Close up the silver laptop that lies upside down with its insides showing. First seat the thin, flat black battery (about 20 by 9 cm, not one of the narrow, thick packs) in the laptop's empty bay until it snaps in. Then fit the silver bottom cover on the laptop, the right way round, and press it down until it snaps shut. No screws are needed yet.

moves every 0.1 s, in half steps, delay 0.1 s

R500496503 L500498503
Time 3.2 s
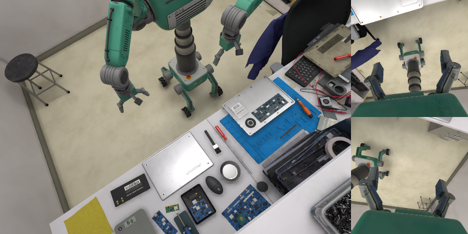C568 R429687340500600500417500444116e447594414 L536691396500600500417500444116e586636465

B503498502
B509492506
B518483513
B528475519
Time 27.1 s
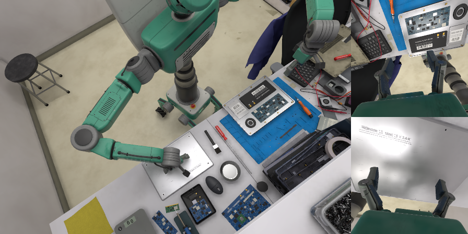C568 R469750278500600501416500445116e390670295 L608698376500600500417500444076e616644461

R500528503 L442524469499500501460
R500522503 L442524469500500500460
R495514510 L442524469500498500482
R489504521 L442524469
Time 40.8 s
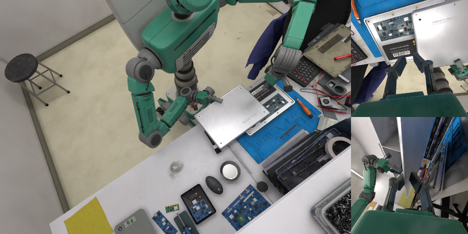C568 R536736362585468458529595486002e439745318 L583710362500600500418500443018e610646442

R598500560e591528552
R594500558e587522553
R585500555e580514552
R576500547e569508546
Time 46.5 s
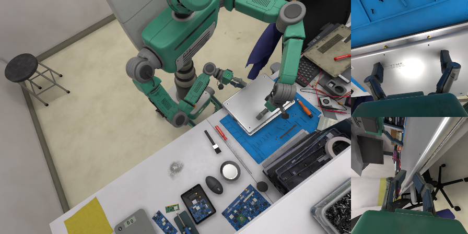C568 R566748388588523459481597513018e466754347 L593749347500600500418500443116e605670427

R489506515500498500500 L499504501
R482500528500494500500
R476498536500486500500e485504498
R477498534500478500500e481502485 L499504501500500500500
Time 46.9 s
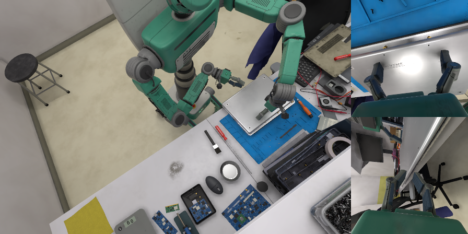C568 R563749393590523463480597512018e464755348 L593749347500600500418500443116e605670427

R479498533500476500500
R480498529500476500500
R483498526500478500500
R484498520500484500500
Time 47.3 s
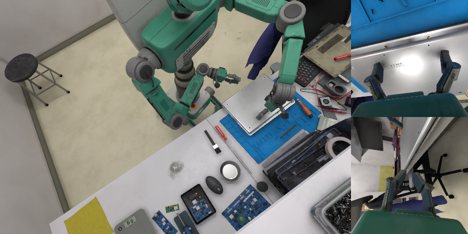C568 R559749399595523479479597508018e461754342 L593750347500600500418500443116e605670427

R489498515500488500500
R494498511500492500500
hold
hold
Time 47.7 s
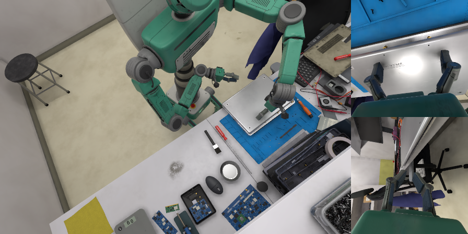C568 R557749402596523484478597507018e461754341 L593750347500600500418500443116e605670427

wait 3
R499498499
hold
hold
R500498500
hold
hold
L500504497
L502504493
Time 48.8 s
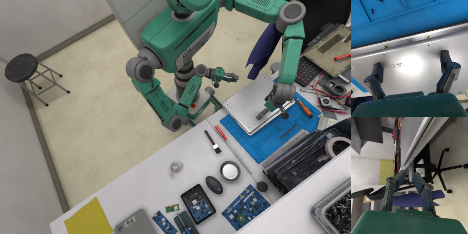C568 R558749401596523484478597507018e461754340 L593750347500600500418500443116e605670427

L502504490500502500500
L501504489
L502504490
L500504492
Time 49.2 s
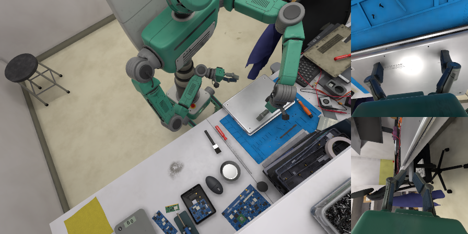C568 R558749401596523484478597507018e461754340 L594750345500600500417500444116e604671425

L500502497
hold
hold
L499504501
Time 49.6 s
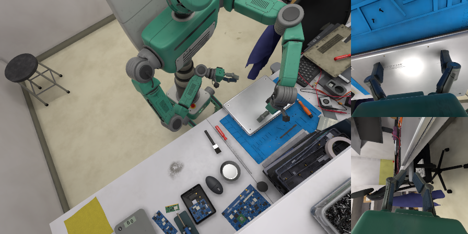C568 R558749401596523484478597507018e461754340 L594750344500600500417500444116e603672425

L499508501
L499512501
L497514503
hold
L498514504
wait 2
L498508504
